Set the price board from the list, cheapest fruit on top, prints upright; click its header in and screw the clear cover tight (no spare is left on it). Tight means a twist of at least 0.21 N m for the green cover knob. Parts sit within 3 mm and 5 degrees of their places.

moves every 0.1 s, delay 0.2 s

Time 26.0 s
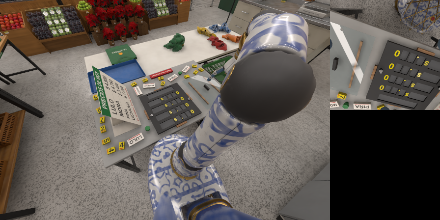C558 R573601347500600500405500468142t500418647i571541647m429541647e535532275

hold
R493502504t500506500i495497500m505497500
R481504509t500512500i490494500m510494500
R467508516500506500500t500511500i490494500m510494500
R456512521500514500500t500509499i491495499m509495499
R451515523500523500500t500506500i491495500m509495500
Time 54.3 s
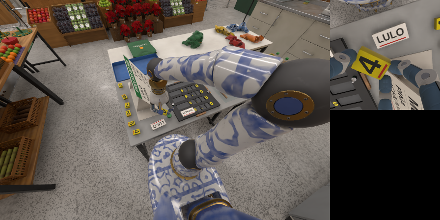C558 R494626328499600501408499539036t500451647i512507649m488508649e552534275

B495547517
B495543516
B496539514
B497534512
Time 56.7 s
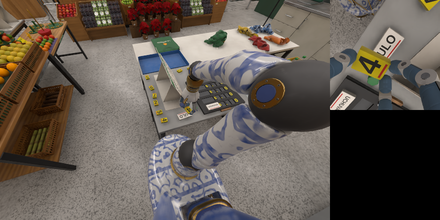C558 R535638343500600500463500593036t500451647i512507649m488507648e547533272

R526504519501544498500e430509540
R525506518501544499500e453514542
R524506517501544500500
R523505517501544500500
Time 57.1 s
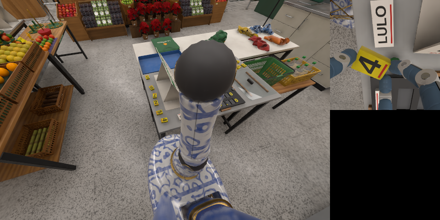C558 R547640350501600500527500596036t500451647i512507649m488507648e518534286

R522505517500543499500
R522505517500543499500
R521505517500543499500
R521505517501544500500e492525536
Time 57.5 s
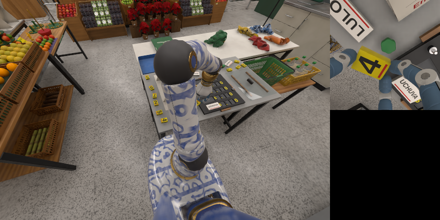C558 R556643358501600499580500561036t500451647i512507649m488507648e507541303

R521506517501544500500
R522506518501543499500
R523506520501543499500
R524507521501543500500
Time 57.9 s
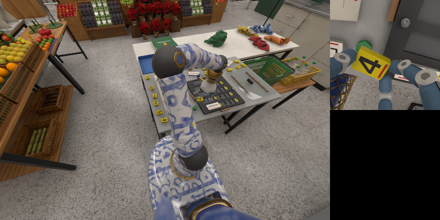C558 R565645365500600499600500500036t500451647i512507649m488507648e504552319

R526507522500543500500
R529507524500543499500e516531530
R532507527501541499500e522532529
R535507531501539499500e530532527
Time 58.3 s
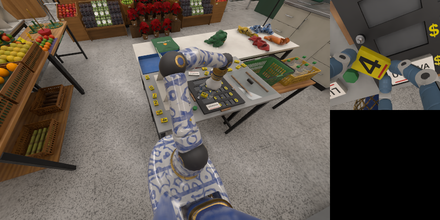C558 R576649375499600498580499441036t500451647i512507649m488507648e508564332

R540509534501534499500e539532524
R541511535502527499500e545531520
R534515528502516500500e539526513
R523516519
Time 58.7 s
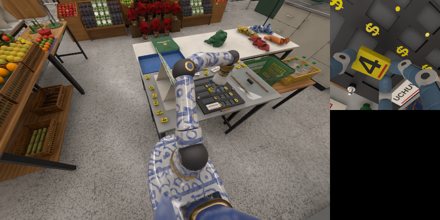C558 R591653388499600498538498408036t500451647i512507649m488507648e521578344

R511510510
R503503504
hold
R500499500
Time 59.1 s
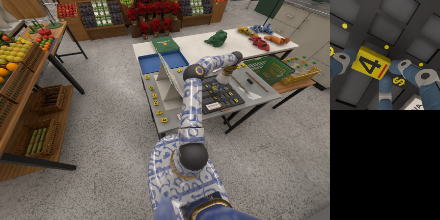C558 R599658395499600499529499404036t500451647i512507649m488507648e534587349

hold
hold
R500499500
hold
R500499500
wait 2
